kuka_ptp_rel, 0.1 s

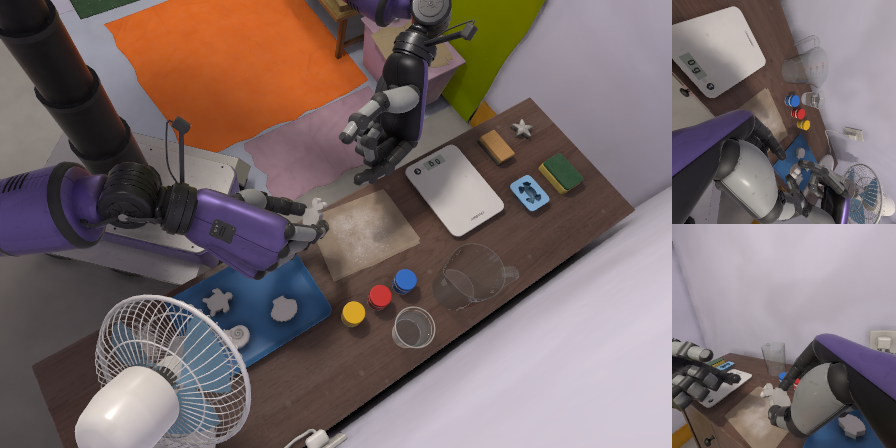R joints -12 20 -14 119 -6 -37 74, 690 -262 151, 52 53 -67, 83 -51 24, 17, tips 26 52 217, 26 112 219, 12 78 110, -18 75 98, -39 73 89. L joints 44 0 -29 51 78 -82 59, 757 -133 216, -54 -84 0, -42 27 86, 50, tips 26 -29 218, 26 -135 219, 11 -76 130, -17 -70 116, -37 -68 104. Torso joints 677. Camera 741 -639 988, 1 41 -91, 97 21 10

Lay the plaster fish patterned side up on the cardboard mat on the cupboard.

R: PTP_REL {A1 -0.52, A2 -0.60, A3 0.41, A4 -1.62, A5 0.33, A6 5.72, A7 0.32}
R: GRIP(1.7)
L: PTP_REL {A1 -0.04, A2 0.04, A3 0.01, A4 0.10, A5 0.01, A6 -0.02, A7 0.02}
